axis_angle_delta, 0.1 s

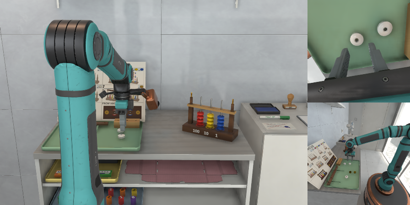R 584 85 60, 0 -1 -100, 96 27 0, 39. Camera -658 -412 599, 91 27 -31, 28 -96 0

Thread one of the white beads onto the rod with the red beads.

position: -0.5 0.9 -1.2; rotation: 0.26 -0.47 0.84 0.8
